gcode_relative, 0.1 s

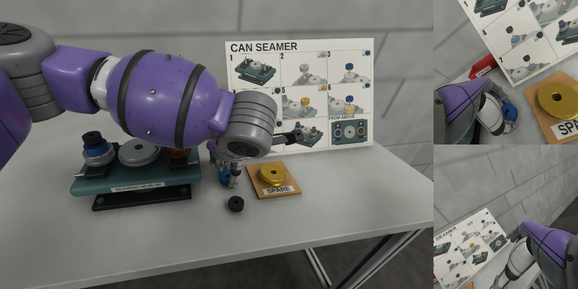R 495 -299 228, 33 76 -56, 91 -42 -4, 96, tips 15 -12 123, 21 106 124, 4 106 125, -13 107 122. L 525 93 17, 0 0 -100, -84 -55 0, 35, tips 15 -21 124, 23 -70 126, 6 -70 126, -10 -43 56. Base. Camera 204 25 342, 78 23 -59, 28 -96 0

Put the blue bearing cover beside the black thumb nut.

T2 G91 G1 X0.2 Y-0.3 Z1.1 A0.0 B0.0 C0.0 S28.5
T2 M100 (thumb) -1.7 15.2 3.2
T2 M100 (index) 0.1 -7.4 2.1
T2 M100 (middle) 0.3 -8.5 2.1
